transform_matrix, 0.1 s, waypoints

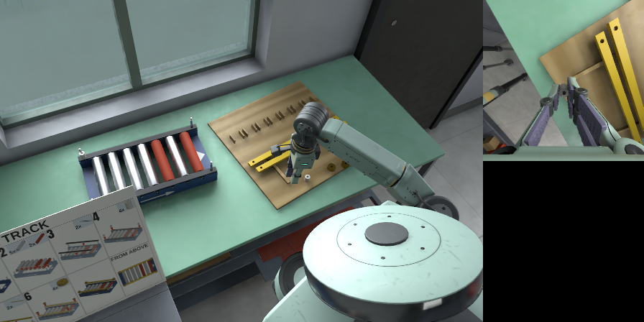R 478 -252 96, 0 0 -100, 79 -62 0, 13. Base. Camera 132 344 1083, 40 -42 -81, -67 -74 5
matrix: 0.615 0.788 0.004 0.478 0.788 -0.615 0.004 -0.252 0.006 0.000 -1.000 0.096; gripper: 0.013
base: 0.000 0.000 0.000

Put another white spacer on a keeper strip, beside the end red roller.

matrix: 0.615 0.789 0.002 0.502 0.789 -0.615 0.003 -0.246 0.004 -0.001 -1.000 0.114; gripper: 0.008
base: 0.001 0.000 0.000
